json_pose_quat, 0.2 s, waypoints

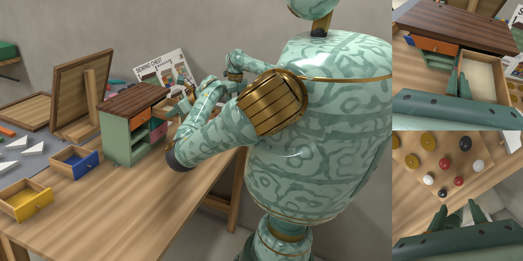R 429 -368 118, -12 7 -99, -31 -95 -3, 50. L 502 -8 190, 76 13 -64, 17 -98 0, 4. Base. Camera -166 798 716, 49 -72 -49, -81 -59 5
{"right": {"position": [0.429, -0.368, 0.118], "rotation": [0.026, -0.986, 0.154, 0.063], "gripper": 0.050}, "left": {"position": [0.502, -0.008, 0.190], "rotation": [0.038, -0.902, -0.078, -0.422], "gripper": 0.004}, "base": [0.000, 0.000, 0.000]}

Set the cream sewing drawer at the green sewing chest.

{"right": {"rotation": [0.025, -0.986, 0.154, 0.063]}, "left": {"position": [0.520, -0.005, 0.190], "rotation": [0.041, -0.900, -0.076, -0.426], "gripper": 0.000}, "base": [0.000, 0.000, -0.001]}
